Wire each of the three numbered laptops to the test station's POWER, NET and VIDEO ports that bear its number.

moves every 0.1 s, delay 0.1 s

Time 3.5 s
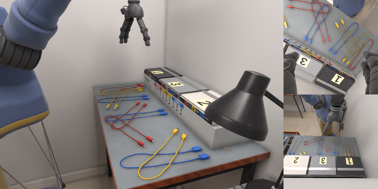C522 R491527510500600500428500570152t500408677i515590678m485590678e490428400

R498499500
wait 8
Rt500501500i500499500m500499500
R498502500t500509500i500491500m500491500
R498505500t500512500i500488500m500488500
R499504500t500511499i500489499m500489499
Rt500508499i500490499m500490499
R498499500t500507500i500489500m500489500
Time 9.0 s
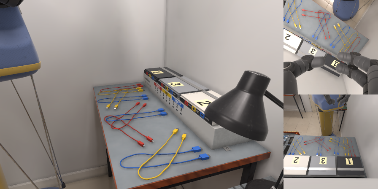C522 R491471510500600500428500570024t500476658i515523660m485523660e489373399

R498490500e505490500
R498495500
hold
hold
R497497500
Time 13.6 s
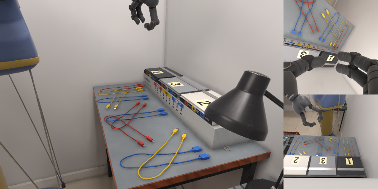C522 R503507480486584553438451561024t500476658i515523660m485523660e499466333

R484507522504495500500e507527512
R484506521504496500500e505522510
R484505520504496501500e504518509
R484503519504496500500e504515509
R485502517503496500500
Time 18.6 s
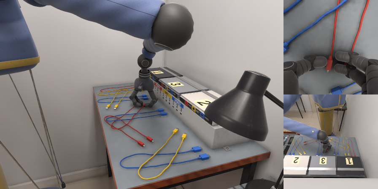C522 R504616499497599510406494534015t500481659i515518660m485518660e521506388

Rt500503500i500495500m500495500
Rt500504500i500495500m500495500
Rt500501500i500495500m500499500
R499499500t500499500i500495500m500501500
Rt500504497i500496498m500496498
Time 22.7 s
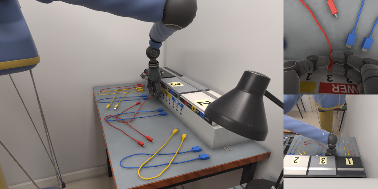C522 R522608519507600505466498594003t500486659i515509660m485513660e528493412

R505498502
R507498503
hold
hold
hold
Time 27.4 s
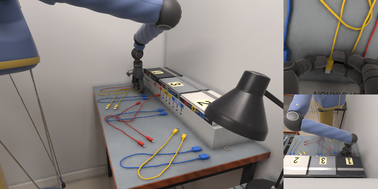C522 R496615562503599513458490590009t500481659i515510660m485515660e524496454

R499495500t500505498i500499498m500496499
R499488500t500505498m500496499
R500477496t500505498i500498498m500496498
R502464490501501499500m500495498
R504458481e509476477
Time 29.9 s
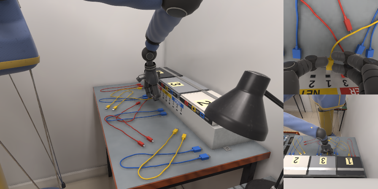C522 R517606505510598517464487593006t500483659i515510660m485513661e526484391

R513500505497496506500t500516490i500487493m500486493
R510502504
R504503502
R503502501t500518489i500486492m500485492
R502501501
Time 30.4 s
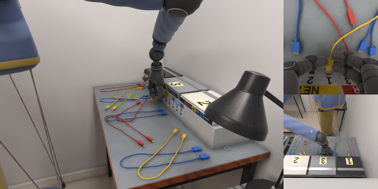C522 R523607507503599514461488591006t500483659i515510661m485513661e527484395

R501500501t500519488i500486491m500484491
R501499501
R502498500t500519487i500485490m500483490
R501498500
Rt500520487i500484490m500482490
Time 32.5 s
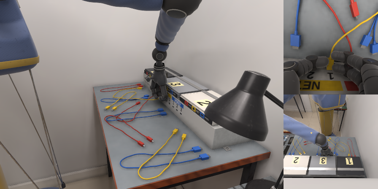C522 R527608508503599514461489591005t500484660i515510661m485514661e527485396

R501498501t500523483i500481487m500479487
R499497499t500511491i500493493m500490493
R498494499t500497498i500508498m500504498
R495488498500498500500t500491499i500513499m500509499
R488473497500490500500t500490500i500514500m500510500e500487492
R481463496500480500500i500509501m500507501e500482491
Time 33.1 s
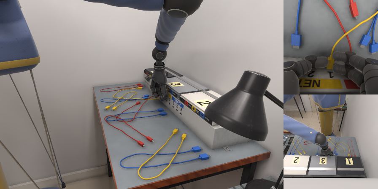C522 R526605507503599514458488590017t500479658i515518660m485519659e527482394

R476469497500469500500t500498500i500503500e500486493
R474482497499460500500e501491498
R474492496499456501500e501495501
R475495497499456501500m500499500e502495506
R474497497499456500500
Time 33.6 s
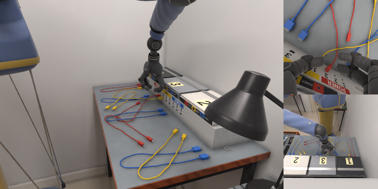C522 R514594505495599514416489553026t500475658i515524660m485523660e527477392

R473497496499456500500
R473498496500456500500
R473499497500456501500e503497516
R472499496499456500500e504495521
R473498497499456500500
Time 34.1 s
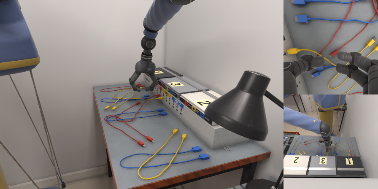C522 R499594503487599504406489467025t500475658i515523660m485523660e529475401

R473499497499457500500
R473498497500456500500
R473499496500456500500e502498524
R472498496500457500500e502496527
R473499497499457500500e502498528
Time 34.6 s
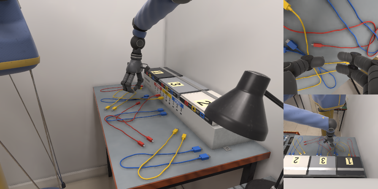C522 R487594501488599494452489413025t500475658i515523660m485523660e530474411

R472499496499456500500e501501528
R472498497500456500500e501497526
R472500496500456500500e501494527
R471501496500456500500e500479537
R471503496500457500500e499470543
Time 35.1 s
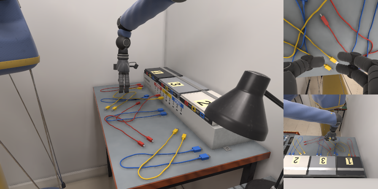C522 R473594498496599487531489406025t500475658i515523660m485523660e531472427

R471508495500457500500
R470515494500459500500
R473524494500468500500e496519526
R479529496500479500500e495524521
R485525498500487500500e497523511
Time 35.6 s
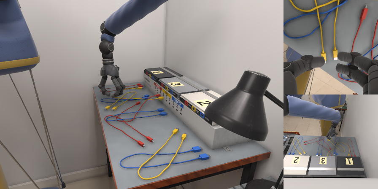C522 R458603496507599488588489455025t500475658i515523660m485523660e528472451

R490517498500492500500e498517504
R494509499e499508501
hold
hold
hold
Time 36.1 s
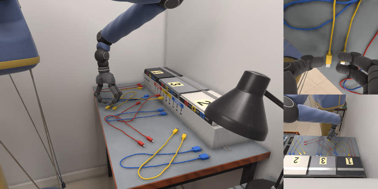C522 R455610495508599489593488464025t500475658i515523660m485523660e527476454

R499506500t500501500i500499500
R499512500500501501500
R499514500
R499510500501501500500
R498505500
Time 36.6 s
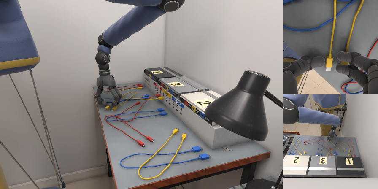C522 R455615495507599489592489463024t500476658i515523660m485523660e527480453

hold
hold
Rm500501501
Rt500504500i500496500m500497501
R499500500i500495500m500496500
R499501500t500504500m500496500
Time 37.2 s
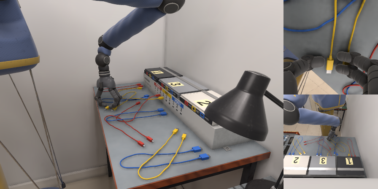C522 R455616495507599489592489462022t500477658i515522660m485521660e527481453

Rt500503500i500495500m500496500
Rt500503500i500495500m500496501
Rt500503500i500495500m500496501
Rt500503500i500495500m500500501
Rt500498500i500495500m500502500
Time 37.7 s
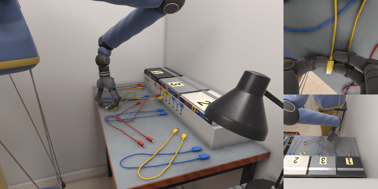C522 R455616495507599489592489462009t500482659i515514660m485515660e527481453

Rt500498500i500495500
Ri500495500
Rt500504499i500498499m500498500
Rt500505498
Rt500505498m500497500
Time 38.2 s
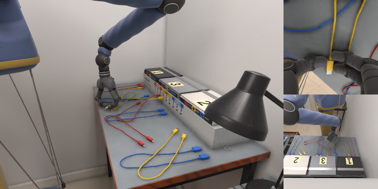C522 R455616495507599489592489462008t500482659i515509660m485515659e527481452

Rt500504498i500498498
Rt500505498m500497499
Ri500497499m500496499
Rt500506497i500496498
R498498500
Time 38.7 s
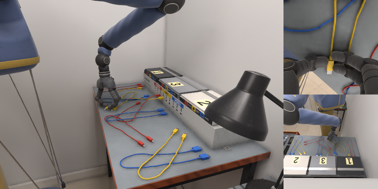C522 R455616495507599489592489462007t500483658i515510660m485515660e527481453

R498495500t500507497i500495498m500495498
R499492500
R499490500t500508496i500494497m500493497
R498492500
hold
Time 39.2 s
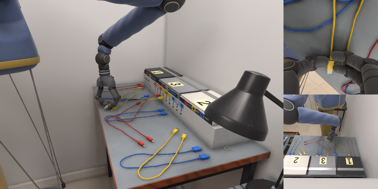C522 R455614495507599490592490462006t500484659i515510660m485515660e527479452

Rt500509495i500493497m500492497
R499499500
Rt500510494i500492496m500491496
hold
Rt500512493i500491495m500490495
hold
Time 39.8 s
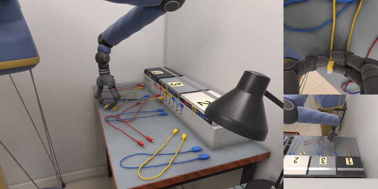C522 R455613495507599490592490462006t500484659i515509660m485515660e527479452

hold
Rt500513493i500490494m500490495
R500495500500501500500
R501487500500503500500t500514492i500489494m500489495
R506476500499509500500
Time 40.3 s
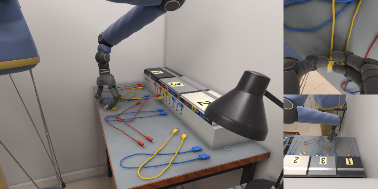C522 R455612495507599490592490461005t500484659i515510661m485515660e527478452

R514465500499520499500t500515491i500487493m500487494e507472478
R520463500499530499500e507469470
R521471500499536500500e506477465
R521482500499538500500t500517489i500486491m500486492e505488464
R521490500499538500500e504495466
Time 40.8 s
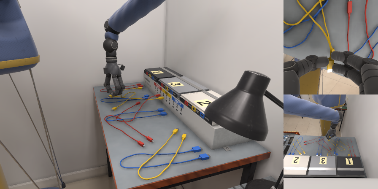C522 R464597495501599487563489423005t500484659i515509661m485514661e530466441

R521492501499538500500
R519496499499538500500t500518489i500485491m500485492
R519497499499539499500
R519498499499538499500t500519487i500484490m500484491e500501468
R519499500500538500500e499501467
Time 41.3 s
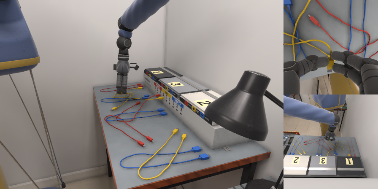C522 R475594495492599488498488401005t500485660i515509661m485515661e531465424

R519498500500538500500e499503466
R520498499500538500500t500520486i500483489m500482490e497505465
R518499499500538500500e497506468
R519498499500539500500e496504468
R518500498500538500500t500521485i500482488m500481489e495507468
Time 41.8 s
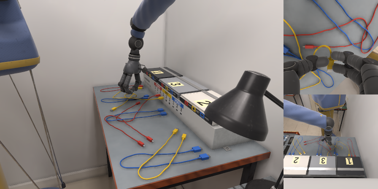C522 R486594495485599496433487427005t500485660i515509661m485514661e530466408

R519498499500538500500e495503470
R519499499500539500500t500522484i500481488
R518499499500539500500
R518498499501539500500
R518499499501538500500t500524483i500480487m500480488e494503476
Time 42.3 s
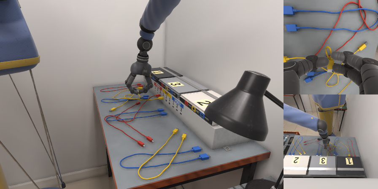C522 R497594495485599507402486489005t500485660i515509661m485514661e528469393

R518499499501538500500
R518499500501538500500t500524482i500479486m500479487
R518500499501538500500
R519503499500539500500t500525481i500478485m500478487e496504487
R520505499500539500500e497504491
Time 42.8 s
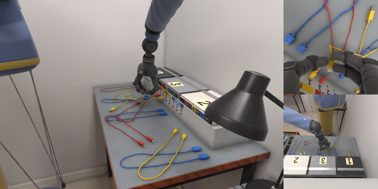C522 R507595495493598516418485556005t500485660i515509661m485515661e525471383

R521509501501536500500e498504495
R521518501501532500500t500526480i500477484m500477486
R519521501501525499500
R514519501500516499500
R508512501500508499500
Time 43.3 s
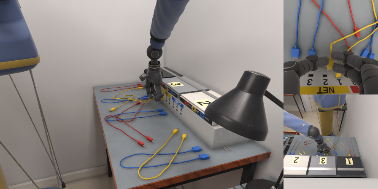C522 R519603495502598518462484591005t500485660i515509661m485514661e525474382

R503504501
hold
hold
hold
R505499501503502495500
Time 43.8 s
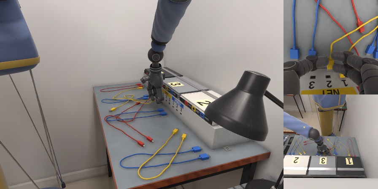C522 R521606495504598518466484593005t500485660i515509661m485514661e525476383

R511499502505502492500
R510500502504501494500
R506502503
R503503502
R502503502
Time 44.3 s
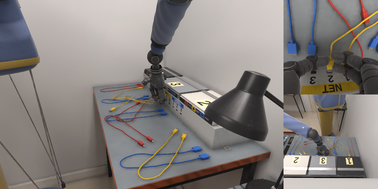C522 R526607497511597523466482593005t500485660i515509661m485514661e524477380

R502501501
R501498501
R501497501
R501498501
hold
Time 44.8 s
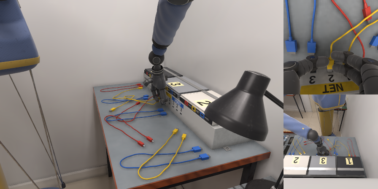C522 R527607497511597523466482592004t500485660i515509662m485515661e524477381

hold
hold
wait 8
R500499500502500500500
R501499500503500501500
R501499500499501500500
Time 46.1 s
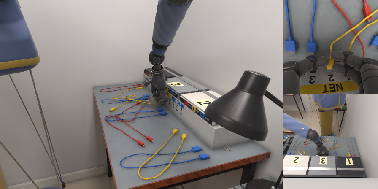C522 R527607497511596524466481592004t500485660i515509662m485515661e524477379

R502499501494501498500
R504499502496500499500
R506499503501500500500
R506499501
R507499501501500500500
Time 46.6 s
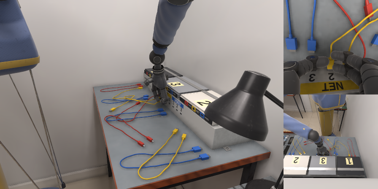C522 R528607498512597522467483593004t500485660i515509662m485515661e525477381

R507499502
hold
hold
hold
R501499500t500523482i500480485m500479487e500498499
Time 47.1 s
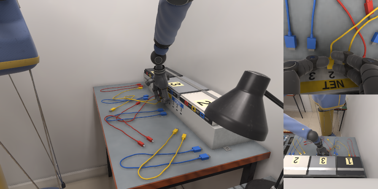C522 R530607498512597522466483593004t500485660i515509662m485515661e525477382

R499498500t500510492i500494492m500491493e500498501
R497494499t500495498i500510497m500505498e500496497
R494487498500499500500t500488500i500516498m500511499
R484473493498492501500t500486502i500517500m500512500
R475465483497485501500t500491501i500510501m500508501
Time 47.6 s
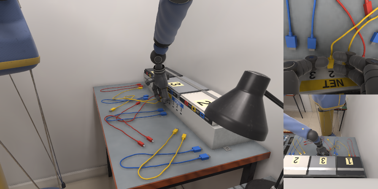C522 R528604497511597522465483592020t500478659i515520659m485521660e524474380

R481470466496480500500t500497499i500503500m500502500
R493482449494478500500t500500499
R505491440494479500500i500499500
R512497438495480500500
R515500438495481500500
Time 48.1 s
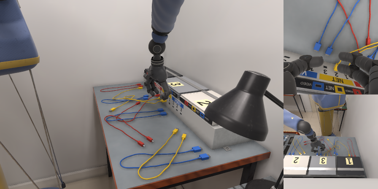C522 R524593474504598518434490574030t500473658i515526660m485526660e515470357

R515499438495482500500
R515498440496482499500
R514500441496482498500
R513506445496482498500
R511514453496483498500
